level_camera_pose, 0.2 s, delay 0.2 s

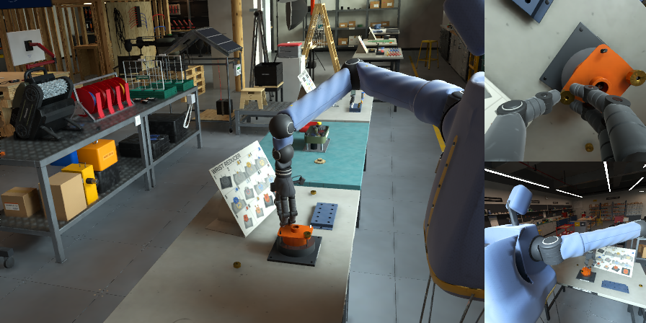R 121 769 1500, 0 100 1, 30 1 -95, 14, tips 0 -19 176, 15 17 177, -15 18 178. Base. Camera 871, -2 33 94, 100 5 0
R530692625500600501530501405014t500500500i500500500m500500500 B500500500

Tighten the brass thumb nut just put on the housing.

R530692625500600501456501410000t500508497i500496499m500493498
